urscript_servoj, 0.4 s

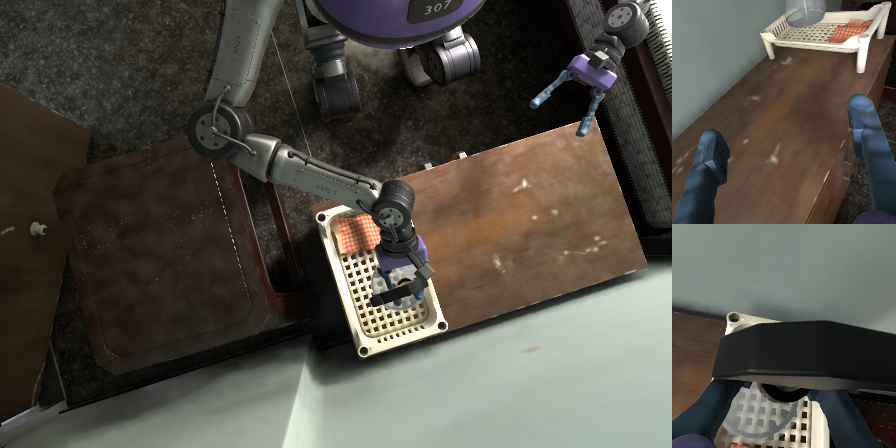R joints 67 39 -76 93 26 -64 -114, 676 -219 262, 78 -4 -62, -5 -100 0, 25. L joints -11 57 -16 122 89 -22 135, 427 212 204, 60 -72 -34, -77 -64 0, 100. Torso joints 61. Camera 562 -335 1220, -6 3 -100, 30 95 1
servoj([1.1703, 0.6734, -1.3256, 1.6218, 0.4553, -1.1103, -1.9820]) # right
rq_move(190) # right
servoj([-0.1975, 0.9952, -0.2860, 2.1271, 1.5566, -0.3767, 2.3581]) # left
rq_move(0) # left
set_torso([0.061])

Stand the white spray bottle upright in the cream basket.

servoj([1.0902, 0.7062, -1.3461, 1.5963, 0.3807, -1.0194, -1.9434]) # right
rq_move(255) # right
